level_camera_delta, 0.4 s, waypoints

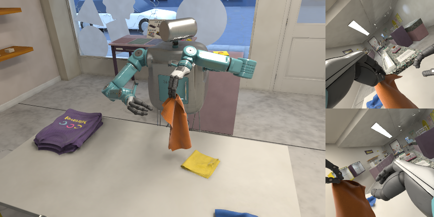R -90 516 935, 86 17 -47, -44 -21 -87, 26, tips 15 27 124, 21 67 125, 4 68 125. L 25 440 920, -22 90 -39, 26 44 86, 0, tips 15 -45 122, 22 -53 125, 5 -54 124. Base. Camera 1618, -2 48 88, 100 4 0

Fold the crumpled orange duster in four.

R526492477481504488499t500500500i500500500m500498500 L500500500t504473486i497520490m500509496
